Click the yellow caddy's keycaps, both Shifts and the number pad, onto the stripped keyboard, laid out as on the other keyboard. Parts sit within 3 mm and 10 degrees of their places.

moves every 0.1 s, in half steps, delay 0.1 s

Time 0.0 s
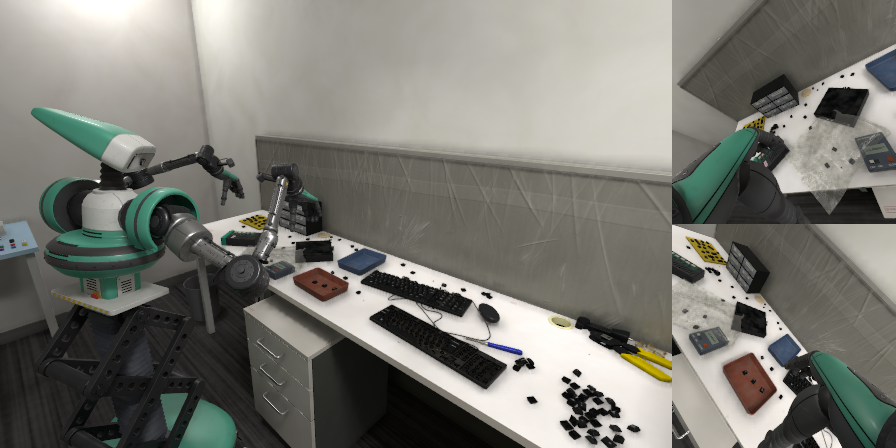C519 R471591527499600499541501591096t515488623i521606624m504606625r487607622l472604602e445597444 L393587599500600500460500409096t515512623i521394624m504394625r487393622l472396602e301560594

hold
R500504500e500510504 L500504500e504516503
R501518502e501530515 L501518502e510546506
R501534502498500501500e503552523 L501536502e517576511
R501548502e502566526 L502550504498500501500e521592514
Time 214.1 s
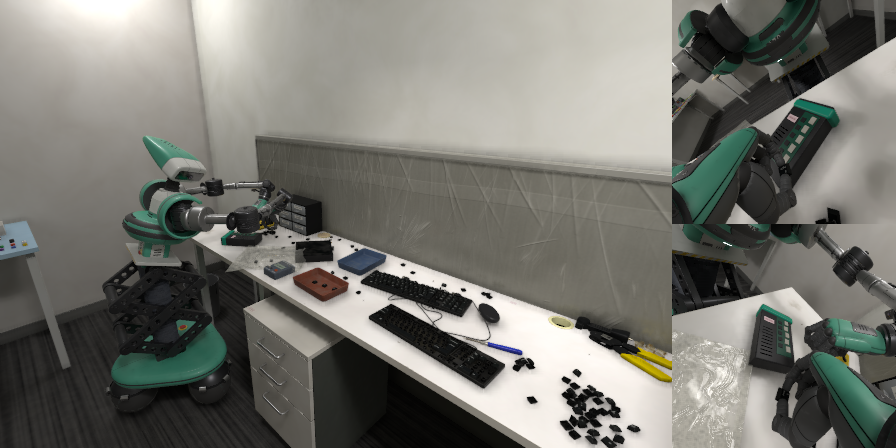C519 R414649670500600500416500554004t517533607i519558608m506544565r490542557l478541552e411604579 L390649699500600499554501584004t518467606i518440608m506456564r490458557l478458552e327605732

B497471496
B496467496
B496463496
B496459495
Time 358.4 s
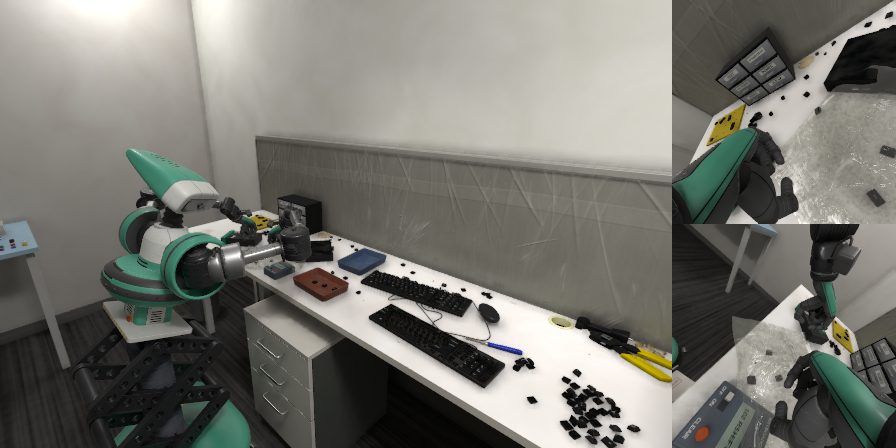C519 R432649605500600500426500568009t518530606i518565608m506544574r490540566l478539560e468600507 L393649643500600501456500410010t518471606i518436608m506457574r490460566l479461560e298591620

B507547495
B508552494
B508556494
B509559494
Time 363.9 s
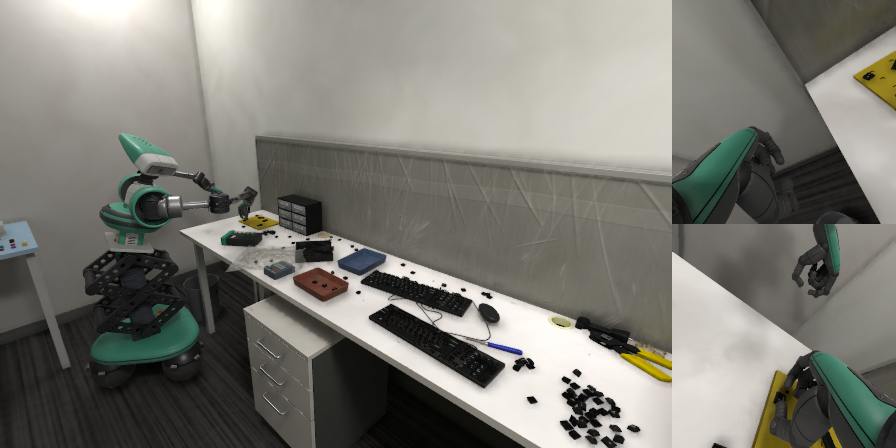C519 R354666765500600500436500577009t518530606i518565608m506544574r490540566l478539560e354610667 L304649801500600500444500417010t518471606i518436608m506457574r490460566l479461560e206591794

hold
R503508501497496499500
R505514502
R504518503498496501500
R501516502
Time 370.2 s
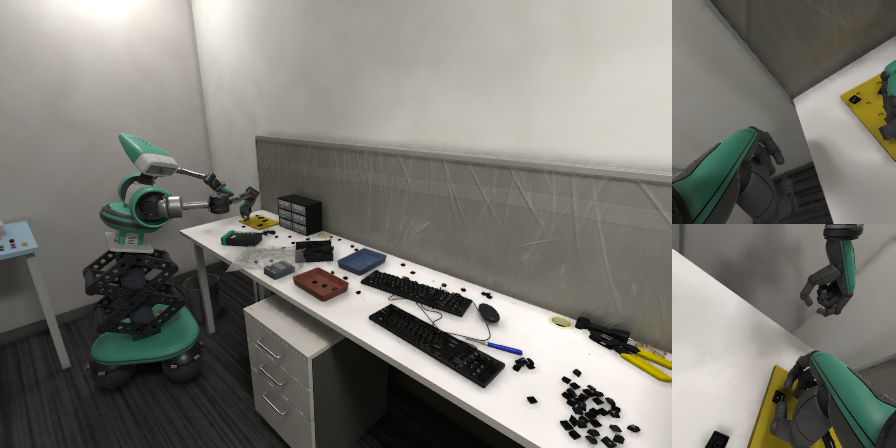C519 R356667764500600500436500577010t517529607i518565608m507543574r490540566l479539560e354611667 L322650799500600500444500417010t518471606i518436608m506457574r490460566l479461560e225586794

R500518500
R500512500
hold
hold
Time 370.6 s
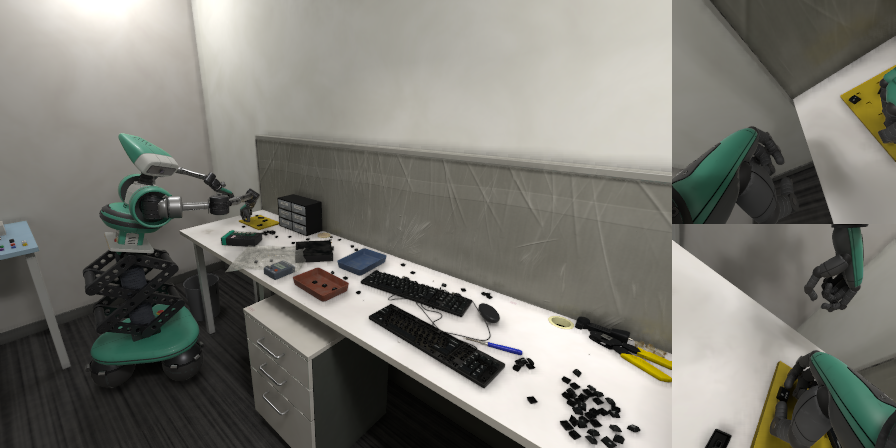C519 R357670765500600500436500577009t517529607i518564608m507543574r490540566l479539560e354612668 L322650799500600500444500417010t518471606i518436608m506457574r490460566l479461560e225586794

hold
R498502501
Rt500500499
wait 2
R497504499499500503500i500501501
Rt500500501
hold
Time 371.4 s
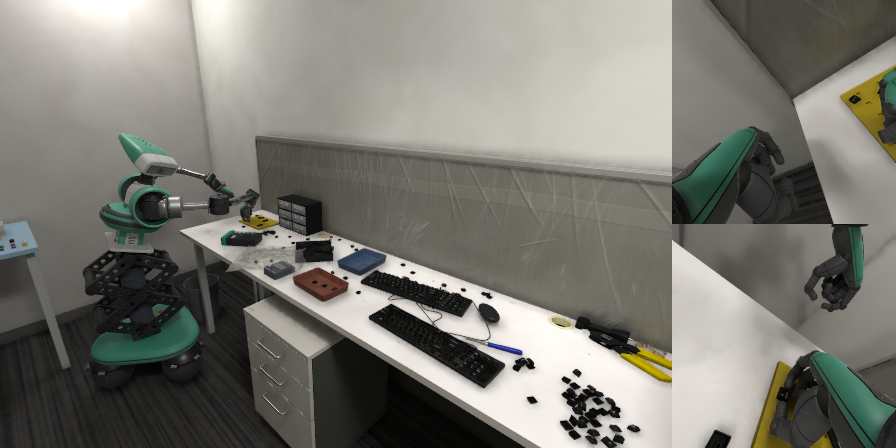C519 R356670765500600500436500577009t518529606i518564607m507543574r490540566l479539560e353613668 L322650799500600500444500417010t518471606i518436608m506457574r490460566l479461560e225586794

R498504501
hold
Ri499502502
Rt500503500i500499501
Rt500505500i500496501
hold
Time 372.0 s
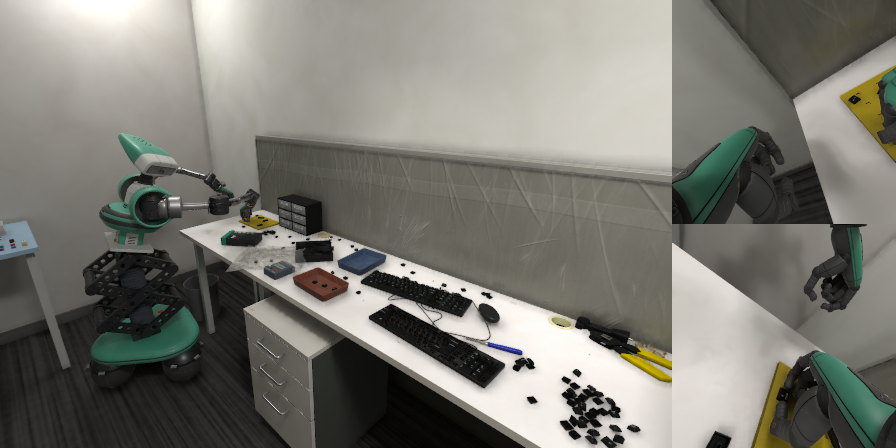C519 R356670765499600500436500577009t517530606i518564607m507543574r490540566l479539560e353613669 L322650799500600500444500417010t518471606i518436608m506457574r490460566l479461560e225586794

Ri500496500
Rt500499500i500499500
Rt500501499i500498499m500500498r500500498l500500498
Ri501497499m500500497r500500497
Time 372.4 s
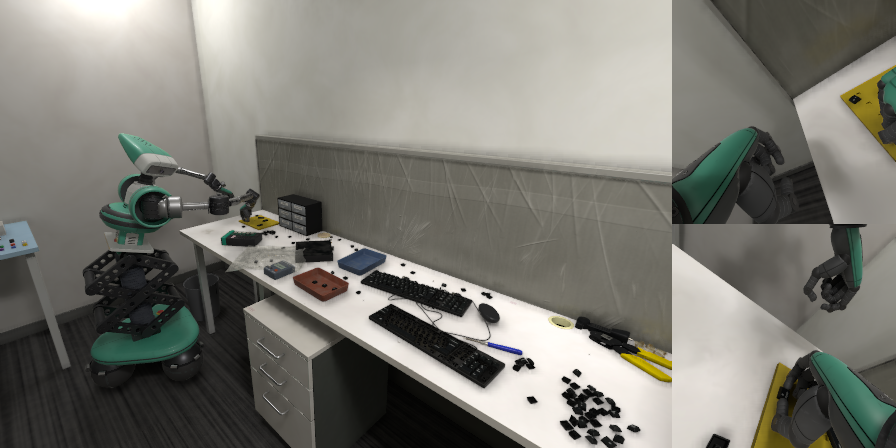C519 R356670765499600500436500577004t517533606i518561608m507543574r490540566l479539560e353613669 L322650799500600500444500417010t518471606i518436608m506457574r490460566l479461560e225586794

Rt501503499i501496499m500500497l501500497
Rm500500497r500500497
Rm500500497r500500497l501501497
Rt500503499m500500497
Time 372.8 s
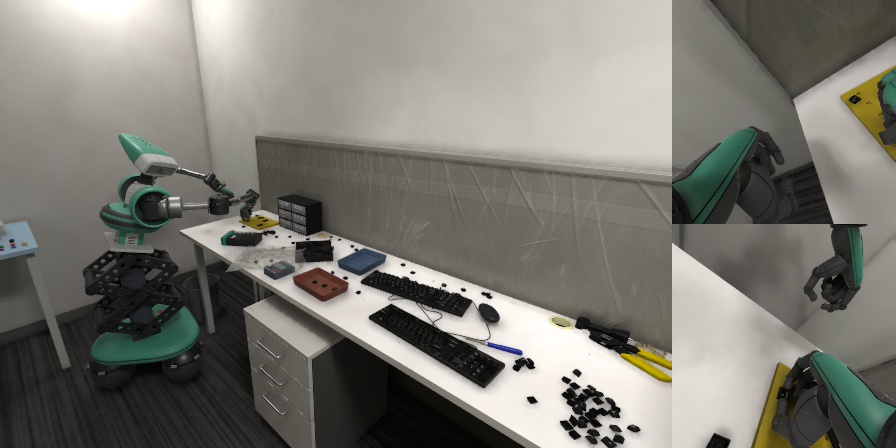C519 R356670765499600500436500577004t518533606i519560607m507544571r490540563l479539557e353613669 L322650799500600500444500417010t518471606i518436608m506457574r490460566l479461560e225586794

R501502497m500500497r500500497l500500498
R501490497m500500497l500500498
R501474497
R504460494500508500500t500504499m500501498r499501498l500501498
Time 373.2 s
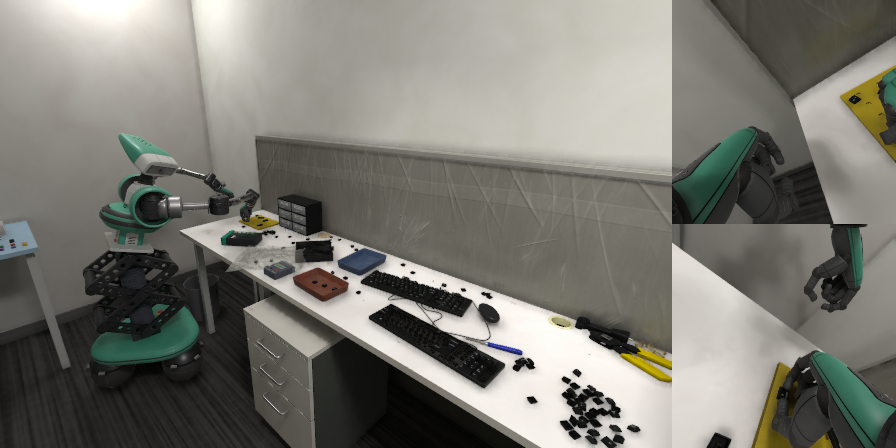C519 R356669765499600499436500577003t517533606i519560607m507544567r491540560l479540554e353613668 L322651799500600500444500417010t518471606i518436608m506457574r490460566l479461560e225586794

R509458482500520500500
R518466461500542500500e531462428
R526474442500564500500e535450397 L504500498
R532478430500576500500t501503498i500496498r500502499 L516500496
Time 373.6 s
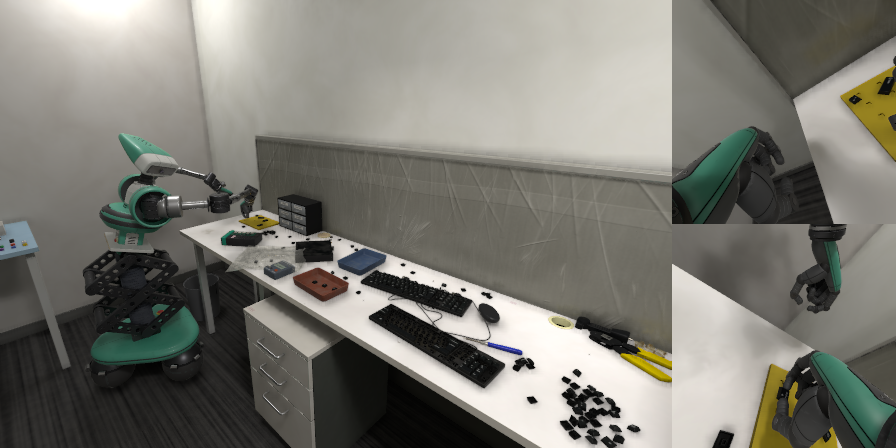C519 R358662761500600499449500586004t517534606i519560608m507545565r490541558l478541552e357607660 L322650799500600500444500417010t518471606i518436608m506457574r490460566l479461560e225586794

R532480427501580502500 L537502493
R532480430501582502500 L571508489500498500500
R529482429501582502500 L604514483
R532484430498582501500e491454439 L625522481e626506465
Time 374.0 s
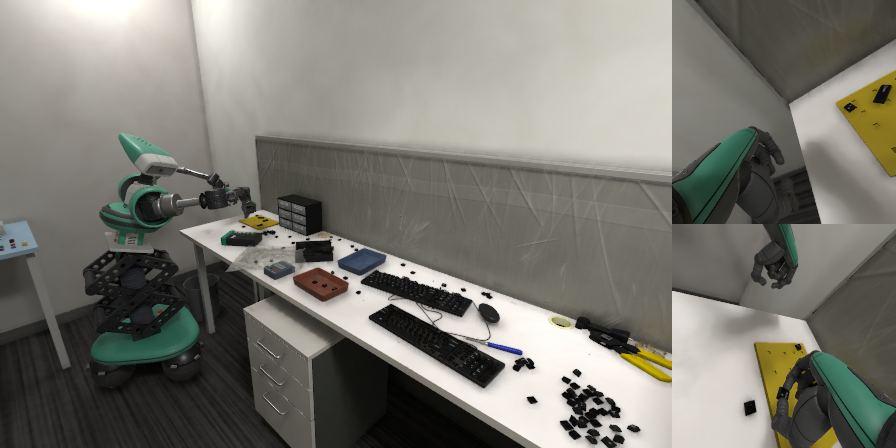C519 R364658748500600500497500600004t518534606i518560607m507545565r490542557l478541552e361596638 L328651798500600500444500417010t518471606i518436608m506457574r490460566l479461560e234586793

R533484429498582501500e491464451 L631530480e627516453
R533484429500582500500e490476458 L625540481501498497500e625532445
R533486429500582500500e493486468 L612546481e608544443
R533486429498582501500e495488478 L579540487501498497500
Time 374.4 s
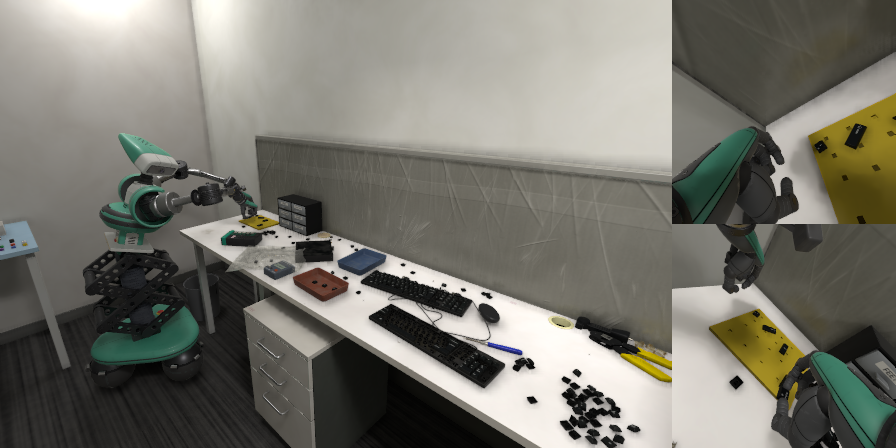C519 R372654731500600501559500581004t518534606i518560607m507545565r490543557l478541552e359589626 L356657794499600500445499416010t518471606i518436608m506457574r490460566l479461560e260590784

R533488429496582502500e495488487 L546530492
R531488428498582501500e496490493 L519516497
R531490428498584501500e498494501 L506504499
R533492429496584502500e498490505
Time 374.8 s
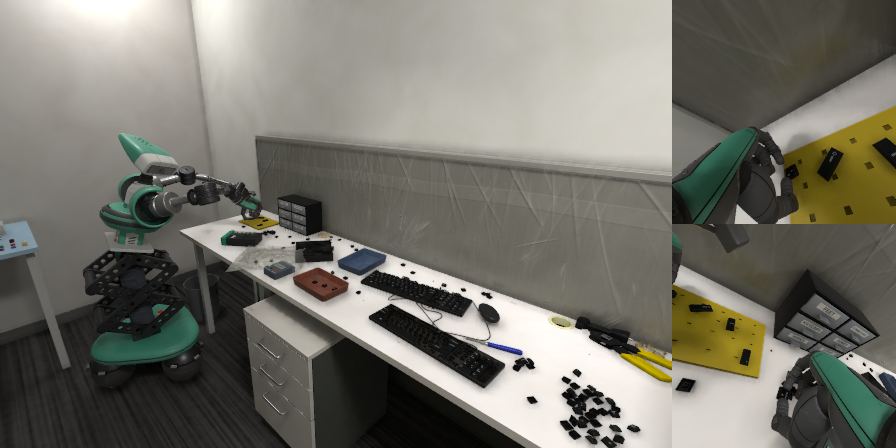C519 R379652716500600501594500534004t518534606i518560607m507545565r490543557l478541552e358587622 L368664791499600500446499416010t518471606i518436608m506457574r490460566l479461560e271596776

R535494428496582502500 L500500500
R535494428496582502500
R532494427497584504500
R532496427497584504500e502502508
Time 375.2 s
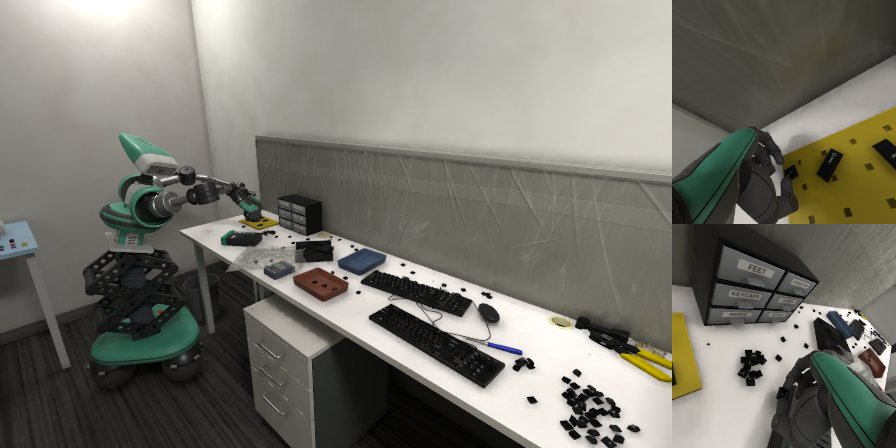C519 R386650701500600501597500475004t518534606i518560607m507545565r490543557l478541552e357586622 L368664791500600500446500416010t518471606i518436608m506457574r490460566l479461560e271596776

R532496427498582501500e501498511
R532496430498580501500
R527496434497576504500
R522498451497558504500
